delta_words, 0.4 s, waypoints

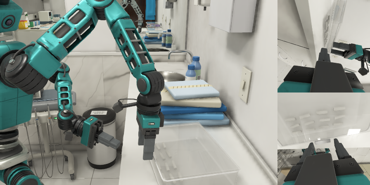R 16 427 653, -7 100 -1, 18 0 -98, 68. L -83 463 734, 88 25 -40, 23 -97 -10, 0. Camera 1362, 0 35 94, 100 1 0

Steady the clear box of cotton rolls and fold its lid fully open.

R right 0 tipaway 0 close 7 L right 1 tipaway 0
